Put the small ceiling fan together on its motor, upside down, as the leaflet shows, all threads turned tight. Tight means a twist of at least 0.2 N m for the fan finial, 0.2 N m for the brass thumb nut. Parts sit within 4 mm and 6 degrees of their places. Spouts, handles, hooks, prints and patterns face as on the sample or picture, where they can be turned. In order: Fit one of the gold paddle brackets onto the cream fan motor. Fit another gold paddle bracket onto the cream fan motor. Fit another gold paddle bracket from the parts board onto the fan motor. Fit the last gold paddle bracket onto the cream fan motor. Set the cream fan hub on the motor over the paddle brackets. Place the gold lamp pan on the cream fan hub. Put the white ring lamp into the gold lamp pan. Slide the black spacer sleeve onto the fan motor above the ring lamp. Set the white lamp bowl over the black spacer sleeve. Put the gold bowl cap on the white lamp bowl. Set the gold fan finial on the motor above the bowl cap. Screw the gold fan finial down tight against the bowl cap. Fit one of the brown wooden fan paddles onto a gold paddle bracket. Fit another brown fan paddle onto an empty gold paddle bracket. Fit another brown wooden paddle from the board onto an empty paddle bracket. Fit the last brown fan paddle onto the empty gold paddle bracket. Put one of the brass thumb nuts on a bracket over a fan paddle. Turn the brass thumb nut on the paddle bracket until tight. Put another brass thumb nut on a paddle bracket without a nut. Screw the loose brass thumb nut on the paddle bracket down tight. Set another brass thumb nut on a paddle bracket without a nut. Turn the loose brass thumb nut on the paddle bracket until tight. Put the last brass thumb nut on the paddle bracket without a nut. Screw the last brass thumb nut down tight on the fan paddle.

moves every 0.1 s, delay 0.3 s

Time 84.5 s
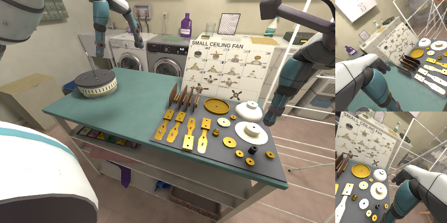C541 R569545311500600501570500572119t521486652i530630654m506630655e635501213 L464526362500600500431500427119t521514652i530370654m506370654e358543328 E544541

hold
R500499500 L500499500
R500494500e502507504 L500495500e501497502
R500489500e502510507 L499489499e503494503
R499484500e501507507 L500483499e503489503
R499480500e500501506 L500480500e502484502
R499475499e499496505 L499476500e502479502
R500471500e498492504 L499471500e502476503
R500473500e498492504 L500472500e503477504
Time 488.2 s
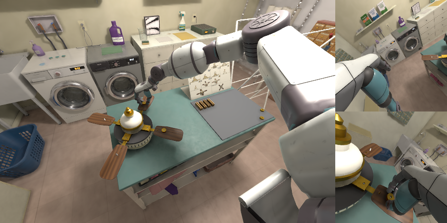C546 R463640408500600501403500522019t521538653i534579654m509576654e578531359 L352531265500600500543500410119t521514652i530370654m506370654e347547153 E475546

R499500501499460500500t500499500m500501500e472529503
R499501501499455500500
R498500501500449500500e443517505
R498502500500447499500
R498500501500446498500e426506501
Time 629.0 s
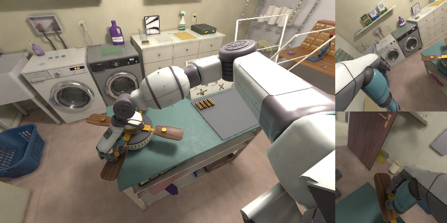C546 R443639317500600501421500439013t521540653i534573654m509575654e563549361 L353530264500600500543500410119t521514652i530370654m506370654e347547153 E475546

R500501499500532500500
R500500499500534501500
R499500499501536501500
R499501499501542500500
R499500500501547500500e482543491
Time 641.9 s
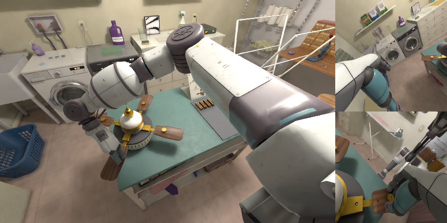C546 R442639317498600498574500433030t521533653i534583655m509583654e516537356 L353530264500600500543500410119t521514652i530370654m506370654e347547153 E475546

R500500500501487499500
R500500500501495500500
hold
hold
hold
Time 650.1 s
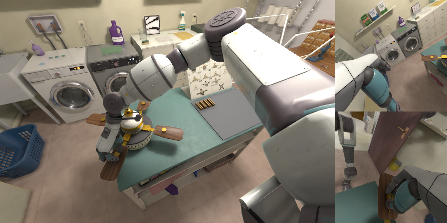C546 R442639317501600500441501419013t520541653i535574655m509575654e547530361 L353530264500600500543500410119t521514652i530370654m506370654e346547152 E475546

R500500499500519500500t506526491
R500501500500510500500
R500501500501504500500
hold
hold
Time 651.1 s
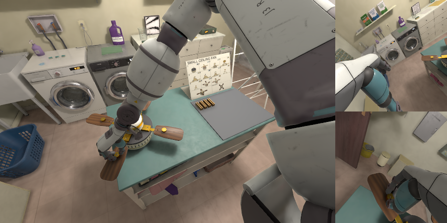C546 R442638316499600500408500460013t521541653i535574655m509574654e531495351 L353530264500600500543500410119t521514652i530370654m506370654e347547153 E475546

R500500499500496500500t500500499i500501500m500501500
R500501499500493500500t500500499i500501500m500501500
R500501500500488500500t500498500i500504500m500504500e530536516
R500501501500479500500t501494500i500508499m500508500
R500500501500470500500t501493500i499508499m500510500
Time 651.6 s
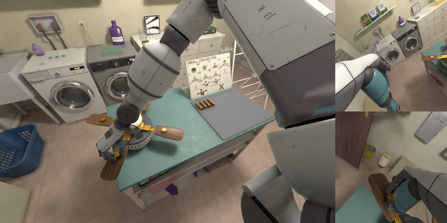C546 R442638316499600500410500456017t520538653i535575655m509576654e534498353 L353530264500600500543500410119t521514652i530370654m506370654e347547152 E475546

R500501502499459500500t501494500i499505500m500506501e520572514
R499500502499452500500t501499500m500500501
R497499500499448500500t500502500i499500500
R497500499500447499500m500497500
R497500498500446499500
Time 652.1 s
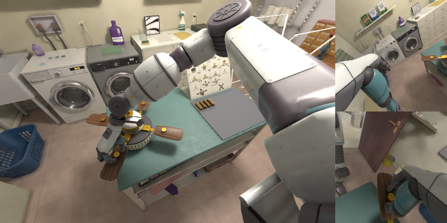C546 R442639317499600501443500418034t521531653i534584655m509586654e548525361 L353530264500600500543500410119t521514652i530370654m506370654e346547152 E475546

R498500498501446499500t500501500
R499500499501446499500
R499500499501447499500e445494486
R498501499501447498500
R498500499502449499500
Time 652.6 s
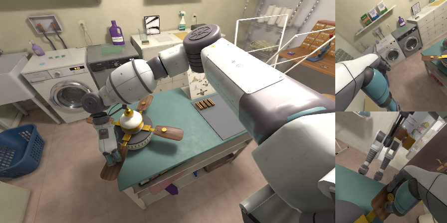C546 R442639317498600499531500405030t521533653i534583655m509583655e531539360 L353530264500600500543500410119t521514652i530370654m506370654e347547153 E475546

R499500499502455499500
R500500499502464499500
R500500500502475499500
R500500500501484500500
hold
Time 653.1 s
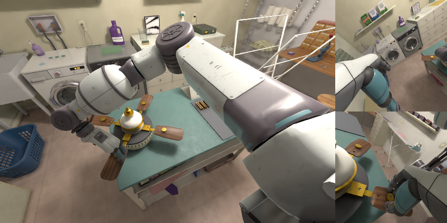C546 R442639317500600498592500461029t521533653i534583655m509583655e510536354 L353530264500600500543500410119t521514652i530370654m506370654e347547153 E475546

R499501500501498500500
hold
hold
Rt500499500m500499500
Rt500503500i500496500m500496500
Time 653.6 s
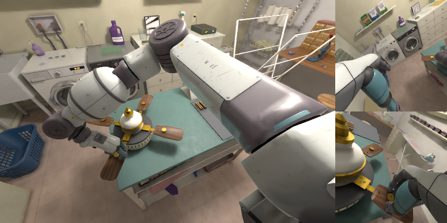C546 R442639317500600499598500480029t521533653i534583655m509583655e505534352 L353530264500600500543500410119t521514652i530370654m506370654e347547153 E475546

R500499500500501500500t500504500i500495500m500495500
R500499500500502500500i500495500m500495500
R500500500500504500500t500504500i500495500m500494500
R500500500500507500500t500504500i500495500m500494500e502499501
R500500501500511500500i500498500m500499500
R500500501500520500500t500504499i499498499m500498498
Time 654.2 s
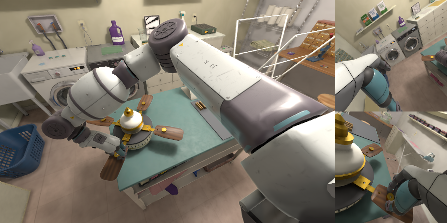C546 R442639317500600500598500479022t521536653i534579655m509578655e505534351 L353530264500600500543500410119t521514652i530370654m506370654e347547153 E475546

R500501501500531500500t502513496i499493497m499493496
R500501501499541500500t503521493i498489496m499488495
R500500501499548501500t503519494m499490496e537508513
R501500501500551501500t503521493i498489497m499490496
R501500500500552501500t503522492i498488496m499489495
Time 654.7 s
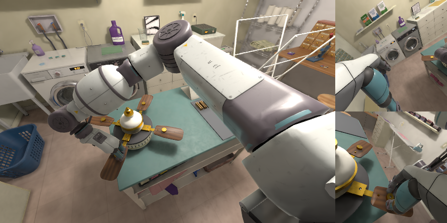C546 R442639317500600500588500452016t521539653i534576654m509575654e509536354 L353530264500600500543500410119t521514652i530370654m506370654e347547153 E475546

R501500500499553501500
R501500500499553501500e553496510
R501500500499553501500
R501500500499552501500
R501500499500550502500
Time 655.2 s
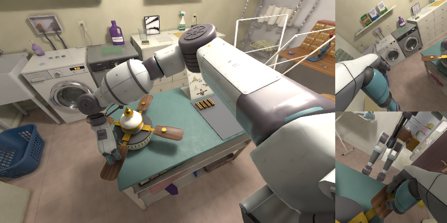C546 R442639317500600501519501402013t521541652i534575654m508573654e530538360 L353530264500600500543500410119t521514652i530370654m506370654e347547153 E475546

R501500499500548502500
R500500499500542502500
R500500498500535501500m500491496
R500500498500527501500
R500500498500519501500
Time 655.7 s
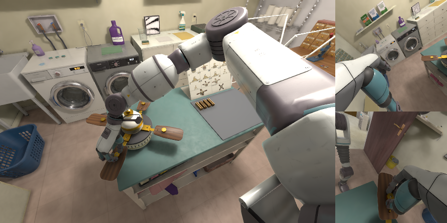C546 R442639317500600501435501424013t521541652i534575654m508573654e549527361 L353530264500600500543500410119t521514652i530370654m506370654e346547153 E475546

R500500499500512500500
hold
hold
hold
R500500500500500500500
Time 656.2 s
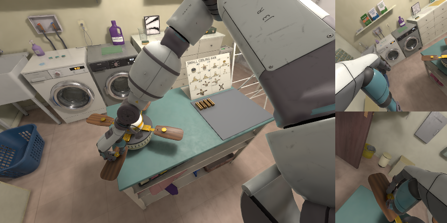C546 R442639317500600500409499459014t521540652i534574654m508573654e533498353 L353531264500600500543500410119t521514652i530370654m506370654e347547153 E475546

R500500500
hold
hold
R500500500500499500500t502515496i498493498m500494498
R500500499501498500500t500503499i500498499m500499499
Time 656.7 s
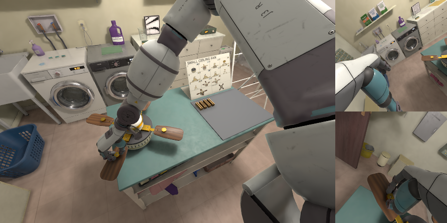C546 R442639317500600500408500460013t521540652i534575654m508573654e531496351 L353530264500600500543500410119t521514652i530370654m506370654e347547153 E475546

R500500499501497500500t500499500i500501500m500501500
R500500499500496500500
R500500499500494500500t500499500i500501500m500501500
R500500500500490500500m500501500e531536516
R500500500500480500500t500497500i500504500m500504500e542558521
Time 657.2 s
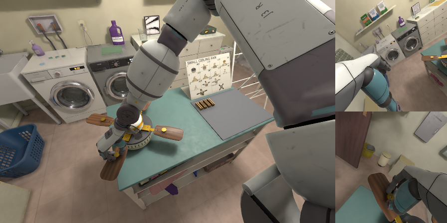C546 R442639317500600501409500458016t521539652i534576654m508574654e532497352 L353530264500600500543500410119t521514652i530370654m506370654e347547153 E475546

R500500501499471500500t500496500i500505500m500508500
R500501502499461500500t501495500i500505500m500508500
R499499502500454500500t501497500m501505500e498556506
R498500500499449500500t501500500m501501500
R497500498499447500500
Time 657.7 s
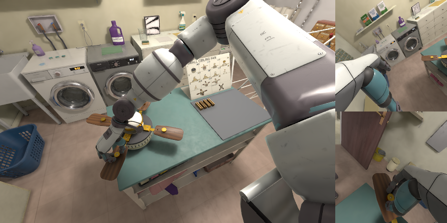C546 R442639316500600501424501435024t521535653i534579654m508579654e548519360 L353531264500600500543500410119t521514652i530370654m506370654e346547153 E475546

R498501498500447499500e453522495
R498500499501447499500
R498500500501446499500m500500501
R498500499501446499500
R498501498501447498500e447491485
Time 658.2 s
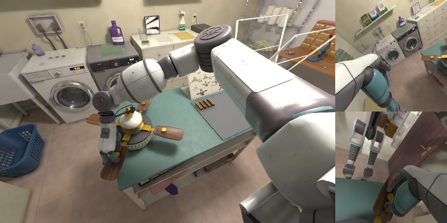C546 R442639317498600500500500400029t522533653i534582654m509583654e538540361 L353531264500600500543500410119t521514652i530370654m506370654e347547153 E475546

R499501498502448498500
R499500499502454499500
R500500499502461499500
R500500500501472499500
R500500500501482499500
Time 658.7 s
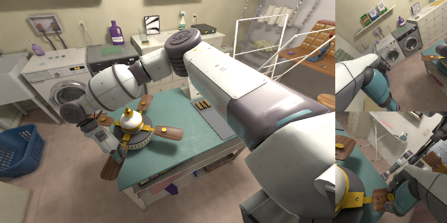C546 R442640317499600498580500440029t522533653i534582654m509583655e514540355 L353531265500600500543500410119t521514652i530370654m506370654e347547153 E475546

R500500500501492500500
R499500499501497500500
R499500500
hold
hold
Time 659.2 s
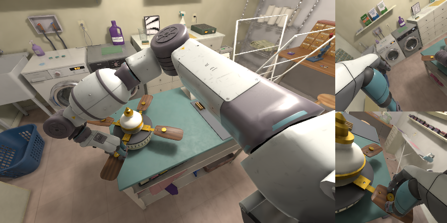C546 R442639317500600499598500480029t522533653i534582654m509583655e506537352 L353531265500600500543500410119t521514652i530370654m506370654e347547153 E475546

hold
R501500500m500498500
R501500500501501500500t500503501i499497501m500494500
R501500500501502500500
R500500500500504500500t500504500i500496500m500494499
R500500500500507500500t500505500i500494500m500494500
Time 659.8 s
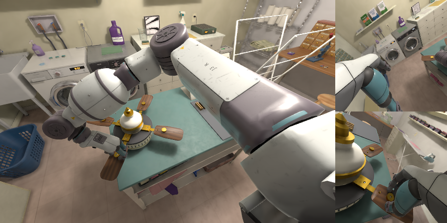C546 R442639317500600499598500480028t522533653i534582654m509582655e506537352 L353531265500600500543500410119t521514652i530370654m506370654e347547153 E475546

R500500501500512500500t500505500i500494500m500494500
R500500501500521501500t500501500i500494500m499500500
R500500501499530501500t500505499i500497499m499497498e519506508
R500500501499540501500t502514495i499493497m499492496
R500500501499548500500t503524492i498490496m499487495
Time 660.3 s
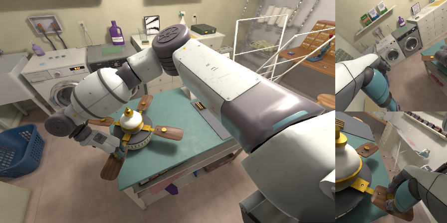C546 R442639317500600500594500467017t521538654i534576655m510575656e507538353 L353531265500600500543500410119t521514652i530370654m506370654e347547153 E475546

R500500501499552500500i497489496
R501500501499553501500t503524492i497488496m500488495
R501500501500553501500e552500512
R501500501500553501500
R501500501499552501500
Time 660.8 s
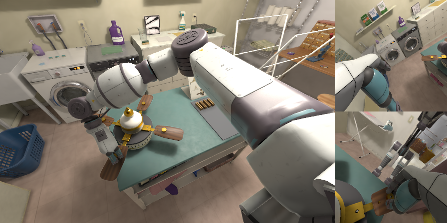C546 R442639317500600500545500411013t522540653i534575655m508573654e522541358 L353531264500600500543500410119t521514652i530370654m506370654e347547153 E475546

R501500501499552502500
R502500501500550502500e539474501
R502500500500547501500
R501500500500540501500
R501500500500532501500
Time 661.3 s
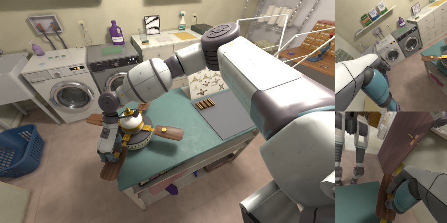C546 R442639317500600501457501410014t522540653i534575655m509573654e546538362 L353530264500600500543500410119t521514652i530370654m506370654e347547153 E475546

R500500499500526501500
R501500499500520501500e452429478
R501500499500514501500
R501500500500508500500
hold
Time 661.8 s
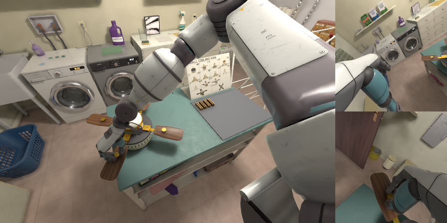C546 R442639317500600500413500451014t522540653i534575655m509574654e546514359 L353530265500600500543500410119t521514652i530370654m506370654e346547153 E475546

hold
hold
hold
R500500499t500513496i499493497m499493497
R500500499501499500500t500501500i500499500m500499500
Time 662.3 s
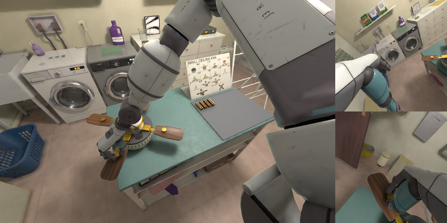C546 R442639317499600500408499460013t522541653i534575655m509574654e533497352 L353530264500600500543500410119t521514652i530370654m506370654e347547153 E475546

R500500499501498500500t500499500i500501500m500501500
R500500499500496500500e514515508
R500500499500493500500i500501500m500501500e530532516
R500500500500489500500t500500499i500502500m500501500e539546520
R500501501500483500500t500497500i500505500m500505500
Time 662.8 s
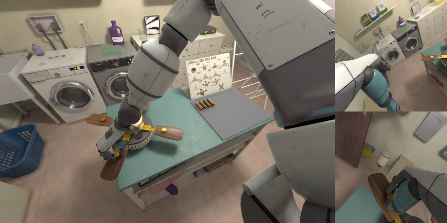C546 R442639317499600501409500458017t522538653i534576655m509575655e532496352 L353530264500600500543500410119t521514652i530370654m506370654e347547153 E475546

R501501501499478500500t499494500i500506500m500509500
R500500502499471500500t499494500m500510499
R499499501500463500500t499497500m500504500
R498500499500455500500t500501500e482541502
R498500499500450499500m500498500
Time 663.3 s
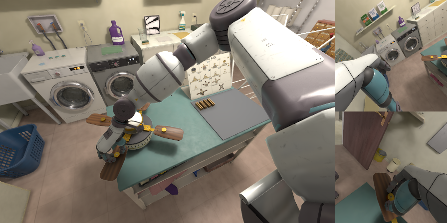C546 R442639317499600501424500435027t522534653i534581655m509582655e550521360 L353530264500600500543500410119t521514652i530370654m506370654e346547152 E475546

R497501499500447499500
R498501499500447499500
R498501499500447499500
R498500499501447498500e442496488
R498501499502446498500
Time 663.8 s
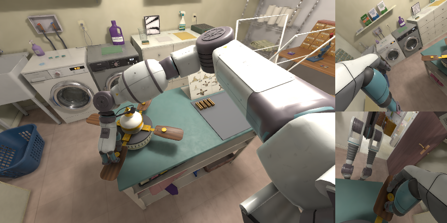C546 R442639317498600500497500400030t522533653i534583655m509583654e542541361 L353530264500600500543500410119t521514652i530370654m506370654e347547153 E475546

R498500499502447499500
R499501499502449499500
R499500499502456499500
R499500499502465499500e472487489
R500501500502476499500
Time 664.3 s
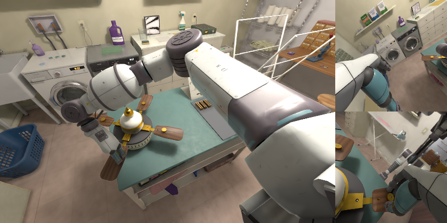C546 R442639317499600498578500437029t522533653i534583655m509583654e518541356 L353531264500600500543500410119t521514652i530370654m506370654e347547153 E475546

R500501500501485499500
R500500500501493500500
hold
hold
hold
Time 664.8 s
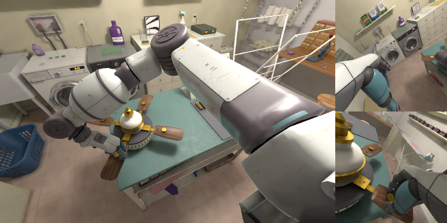C546 R442639317500600499598499480029t522533653i534583655m509583654e506537352 L353530264500600500543500410119t521514652i530370654m506370654e347547153 E475546

R500500500500501500500t500502500i500496500m500498500
Rt500505500i500494500m500495500
R500500500500502500500i500494500
R500500500500504500500t500505500i499493500m500495500
R500500501500507500500t500504500i499493500m500495500
R500500501500512500500t500499500i500499499m500495500
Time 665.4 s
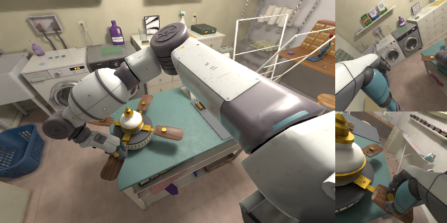C546 R442639317500600500598500480025t522535653i534580655m509581654e506537352 L353530264500600500543500410119t521514652i530370654m506370654e347547153 E475546

R500500500500521500500t500501500i500497499m500499500
R500501500500530500500t501511497i499493498m500496498
R500501501500540500500t502521493i498488496m499493496
R500501501500548501500t503527491i497485495m499489495e536507512
R500500501499552501500t503525491
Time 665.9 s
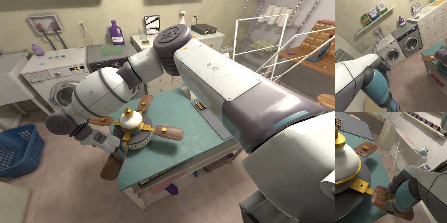C546 R442639317500600500593500463018t521537654i534575655m509576655e509538353 L353530264500600500543500410119t521514652i530370654m506370654e347547153 E475546

R500499500499552501500
R500500500499552501500i497485495
R500500500500552501500t504524492
R500500500500552502500e552491507
R500500500500552502500
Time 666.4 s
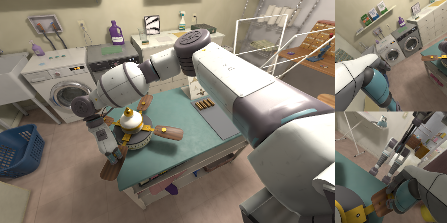C546 R442640317501600501537501407013t521541653i534574655m508575654e526542359 L353531265500600500543500410119t521514652i530370654m506370654e347547153 E475546

R500500501499549502500
R500500501499546502500
R500500500500540501500
R499500500500533501500e487442492
R499500499500526501500
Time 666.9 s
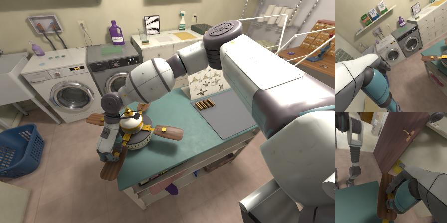C546 R442640317501600501457501410013t521541653i535574655m508575654e549536362 L353530265500600500543500410119t521514652i530370654m506370654e346547153 E475546

R499500499500520501500
R500500500500514500500
R500500501501508500500
hold
Rt504519494i497488496m500494497
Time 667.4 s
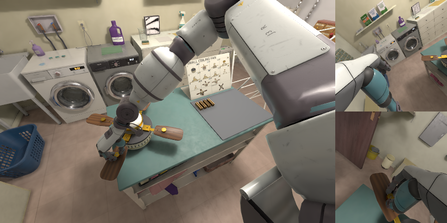C546 R442640317499600500412500453013t521540653i535573655m508574654e541507357 L353531265500600500543500410119t521514652i530370654m506370654e346547153 E475546

hold
Rt504521493m500492497
Rt502511497i498493498m500496498
R500500500500499500500t499500500i500499500m500499500
R500500500500498500500t500499500i500500499m499500500
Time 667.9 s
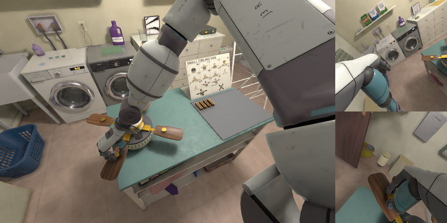C546 R442639317499600500409500459013t521541653i534574655m509575654e531496351 L353531265500600500543500410119t521514652i530370654m506370654e347547153 E475546

R500500500500497500500m500501500e512513507
R500500500500495500500t500500499i500501500e518521510
R499500500500492500500t500499500i500501500m500502500e531535516
R500501500500486500500t500496500i500505500m500505500
R500501501500479500500t500493500i499509500m500508500
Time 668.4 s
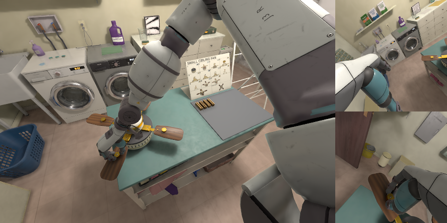C546 R442639317499600500410500457017t521538653i535575655m508576654e534499353 L353531265500600500543500410119t521514652i530370654m506370654e347547153 E475546

R501500502500474500500i499507500m501506500
R500499502499466500500t500498500i499503500m501502500e510555507
R499500500499458500500
R497501499499451499500
R497501499500448499500t500501500
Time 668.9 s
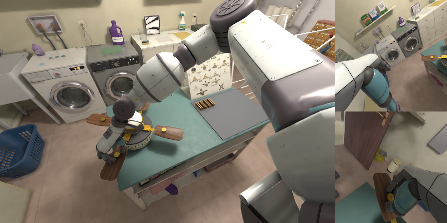C546 R442639317500600501425500434031t521532653i534583655m509583654e551525361 L353530264500600500543500410119t521514652i530370654m506370654e346547152 E475546

R497500499500447499500
R498501499501447499500
R498500499501446499500e443498489
R499501499501446499500
R499500499502447499500
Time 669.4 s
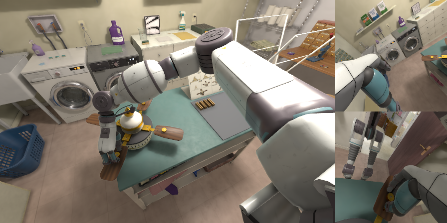C546 R443639317499600500499500400029t521533653i534583655m509583654e539542361 L353530264500600500543500410119t521514652i530370654m506370654e347547153 E475546

R499502498502448499500
R499501499502453499500e459487486
R499500499502460499500
R499500500502472499500
R500500499502482499500
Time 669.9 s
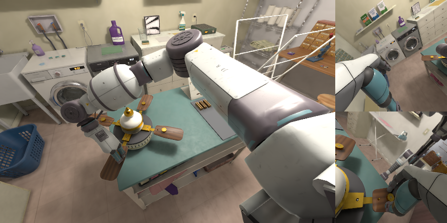C546 R442639317498600498579500439030t521533653i534583655m509583654e516541356 L353531264500600500543500410119t521514652i530370654m506370654e347547153 E475546

R500501500502491499500
R500500501501496500500
hold
hold
hold
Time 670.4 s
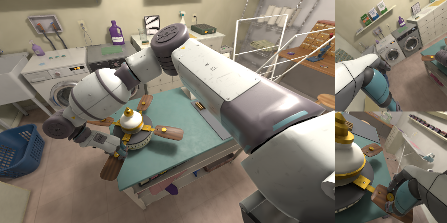C546 R442639317500600499598500480030t521533653i534583655m509583654e506537352 L353530264500600500543500410119t521514652i530370654m506370654e347547153 E475546

R500500499t500503500i500496499m500498500
R500500499500501500500t500505500i500493499m500496500
R500500500500503500500i500494500m500496500
R500500500500504500500t500505500i500496500m500495500
R500500500500507500500t500504500i500496500m500495500
R500500500500512500500t500499500i500499500m500495500
